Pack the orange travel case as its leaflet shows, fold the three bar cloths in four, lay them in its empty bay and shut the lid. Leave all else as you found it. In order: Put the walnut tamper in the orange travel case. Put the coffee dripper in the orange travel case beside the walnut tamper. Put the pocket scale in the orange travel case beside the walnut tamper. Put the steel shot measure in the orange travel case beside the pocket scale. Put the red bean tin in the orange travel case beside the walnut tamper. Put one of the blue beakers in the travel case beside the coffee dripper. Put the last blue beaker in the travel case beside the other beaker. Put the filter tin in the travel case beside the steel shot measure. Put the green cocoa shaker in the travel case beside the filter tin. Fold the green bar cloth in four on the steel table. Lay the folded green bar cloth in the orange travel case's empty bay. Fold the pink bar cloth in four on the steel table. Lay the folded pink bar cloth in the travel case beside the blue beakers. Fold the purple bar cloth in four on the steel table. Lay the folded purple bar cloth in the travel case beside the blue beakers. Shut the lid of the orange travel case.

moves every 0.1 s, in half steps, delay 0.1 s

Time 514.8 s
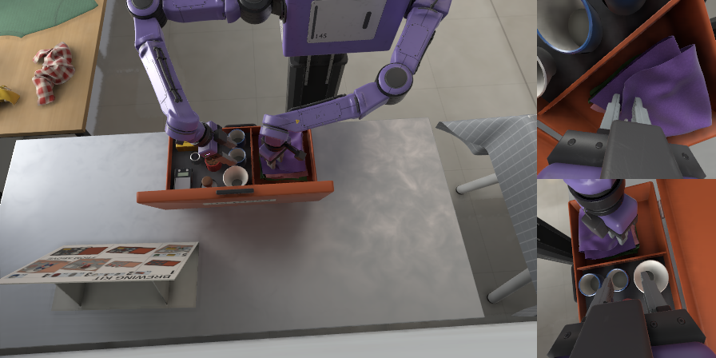C567 R467747377552585502504500400050e414678453 L499770381500600500571500571024e579699404

hold
L500504500500500500495
hold
L502500500500500500495
L502500500
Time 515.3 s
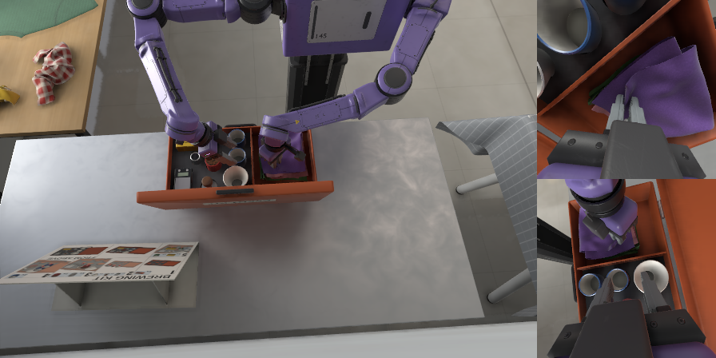C567 R467747377552585502504500400050e414678453 L499771381500600500571500571006e579700404

L502500500500500500497
L500500500
hold
hold
L500500500500500500497
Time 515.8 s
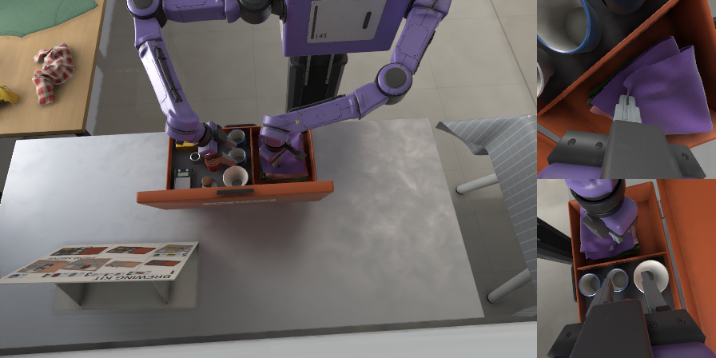C567 R467747377552585502504500400050e414678453 L499771381500600500571500571003e579700404

hold
hold
L502496500500500500509
L502490502500500502492
L504482502
L504476504
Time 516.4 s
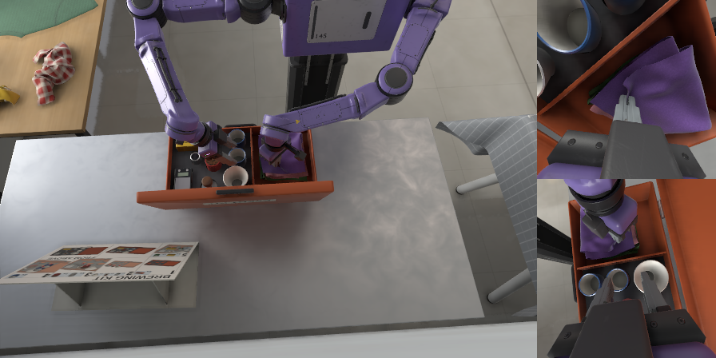C567 R467747377552585502504500400050e414678453 L500770381500600500571500571003e580699403

L504474504e509492493
L504472504e508494495
L506472504
L506472504
L506472504
